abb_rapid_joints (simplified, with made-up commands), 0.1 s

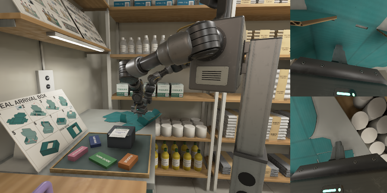R joints 82 23 -122 61 -43 -1 -51, 674 -278 27, 27 3 -96, 10 -99 0, 0. L joints 74 -2 -108 64 -49 -6 71, 558 -60 17, 12 -30 -95, 99 13 9, 0. Torso joints 865. Base. Camera -81 819 396, 55 -81 -18, -83 -56 1
T_ROB_R: MoveAbsJ [82.3,22.7,-121.9,61.4,-43.0,-0.6,-51.1], v10, fine, tool0;
T_ROB_R: g_MoveTo 0.0;
T_ROB_L: MoveAbsJ [74.1,-1.9,-107.8,63.9,-48.8,-6.2,71.5], v10, fine, tool0;
T_ROB_L: g_MoveTo 0.0;
Set_torso [864.6];
Set_base [0.0,0.0,0.0];

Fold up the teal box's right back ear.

T_ROB_R: MoveAbsJ [82.2,22.6,-121.9,61.0,-42.9,-0.3,-51.4], v20, fine, tool0;
T_ROB_R: g_MoveTo 0.5;
T_ROB_L: MoveAbsJ [73.3,-2.5,-108.3,62.2,-48.2,-5.6,70.7], v80, fine, tool0;
T_ROB_L: g_MoveTo 0.5;
